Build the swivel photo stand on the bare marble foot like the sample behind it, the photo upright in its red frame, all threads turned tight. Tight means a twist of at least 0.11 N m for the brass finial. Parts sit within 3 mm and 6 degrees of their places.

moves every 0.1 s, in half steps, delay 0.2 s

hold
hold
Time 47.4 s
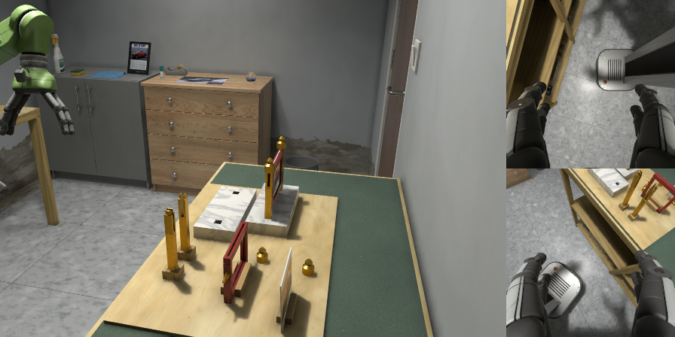C522 R381578424543581540570498429126t518426647i518574647m482574647r482426647e296567432 L369579505502595470400500494126t518574647i518426647m482426647r482574647e297547515

Re505508498
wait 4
B501499503
B506494512
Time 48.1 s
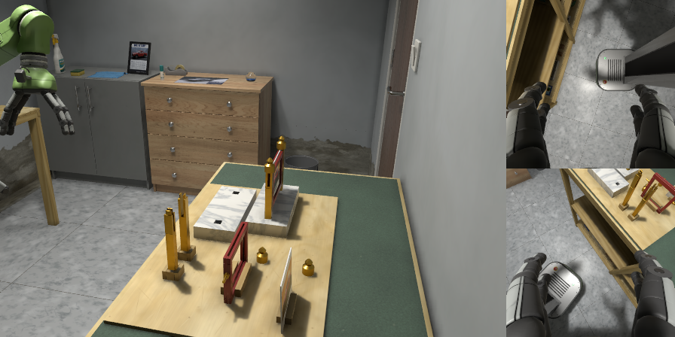C522 R381578424543581540570498429126t518426647i518574647m482574647r482426647e297568431 L369579505502595470400500494126t518574647i518426647m482426647r482574647e297548515

B514486526
B523479541
B530473553
B536468563
R507502497 B540465570
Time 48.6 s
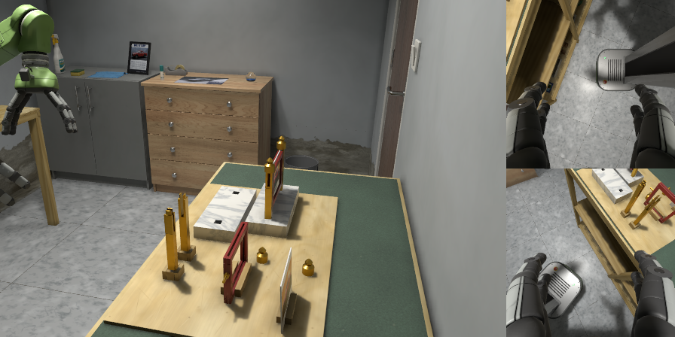C522 R390578427540581543576497436126t518426647i518574647m482574647r482426647e305568427 L371578506505595470401501485126t518574647i518426647m482426647r482574647e299548511

B543463575
B543463575
B541465573
B537468567
B533472558
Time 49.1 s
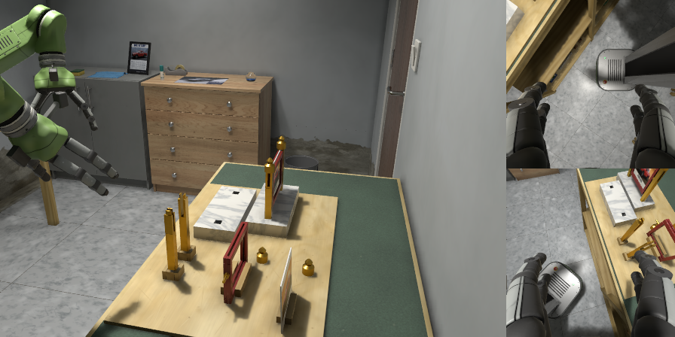C522 R420578435528581552589498455126t518426647i518574647m482574647r482426647e338568416 L383579508511596473407500462126t518574647i518426647m482426647r482574647e311548495

B526477547
B519483534
B510490519
hold
hold
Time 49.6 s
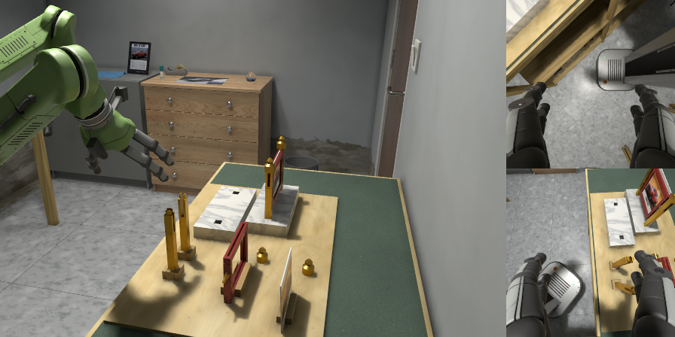C522 R442579449517581556596498474126t518426647i518574647m482574647r482426647e365568413 L391579513516596475417500445126t518574647i518426647m482426647r482574647e322548486

hold
hold
hold
hold
hold
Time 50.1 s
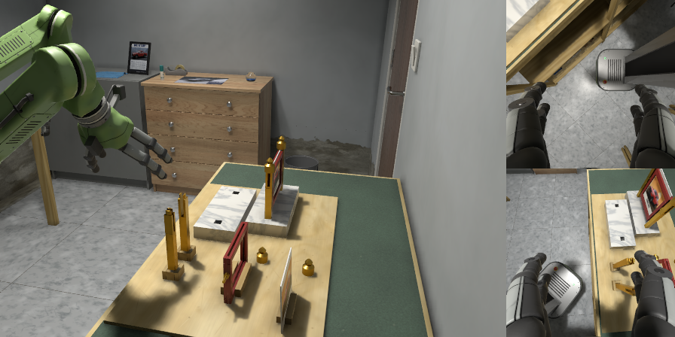C522 R441578450517581556597497475126t518426647i518574647m482574647r482426647e366568413 L390579513517595475417500444126t518574647i518426647m482426647r482574647e323548486

Re504506500
hold
R496500502493498499500t500504500i500496500m500496500r500504500
R500508504473492494500t500509500i500491500m500491500r500509500
R503516507454482490500t500512500i500489500m500489500r500511500
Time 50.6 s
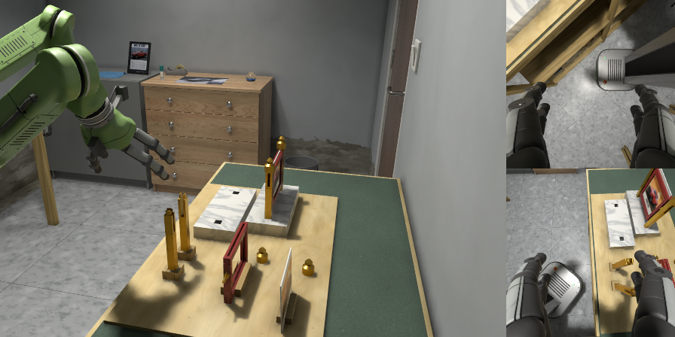C522 R442578450517581556597497475126t518426647i518574647m482574647r482426647e367569413 L391579513517595475417500444126t518574647i518426647m482426647r482574647e323548486

R504522509443468485500t500510500i500489500m500489500r500511500e552494460
R507526510444456483500t500507500i500489500m500489500r500511500
R507528512453444483500t500505500i500489500m500489500r500511500
R506532508463434486500t500505500i500489500m500489500r500511500
R505532507473428488500t500506500i500489500m500489500r500511500
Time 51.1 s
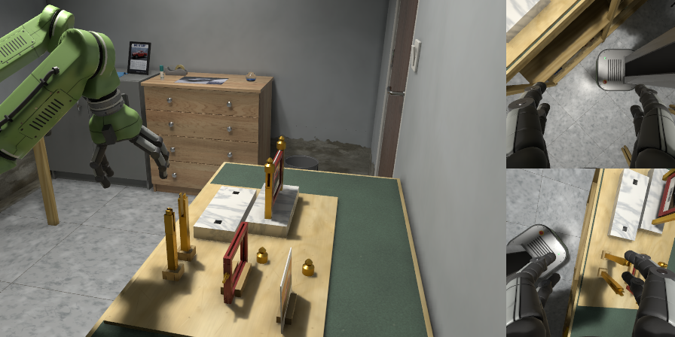C522 R443584451517596522598481507099t518441647i518557647m482557647r482443647e376567405 L391579513517595475417500444126t518574647i518426647m482426647r482574647e323548486

R507532506480426489500t500507500i500489500m500489500r500511500
R507532506484426488500t500508500i500489500m500489500r500511500
R509532505483426486500t500509500i500489500m500489500r500511500
R510532507479428481500t500509500i500488500m500488500r500512500
R511534506471436478500t500509500i500488500m500488500r500512500
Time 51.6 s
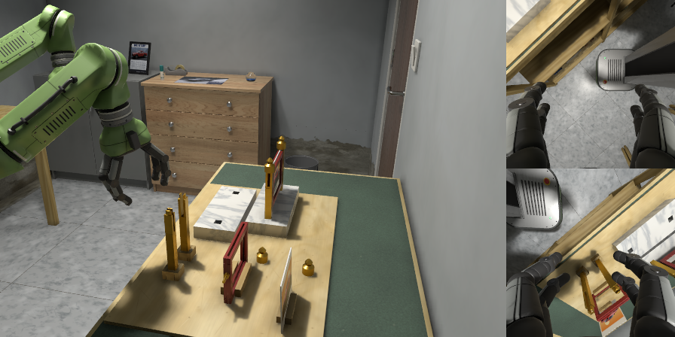C522 R445593453518598512569479569073t518452647i518540647m482540647r482460647e379566404 L391579513517595475417500444126t518574647i518426647m482426647r482574647e323548486

R515532504459446472500t500509500i500487500m500487500r500513500
R519528503457460471500t500512500i500494500m500494500r500506500
R526524500470476481500t500512499i500495499m500495499r500505499
R529518496487490490500t500512500
R517510495497498497500t500505498i500489497m500489497r500511497
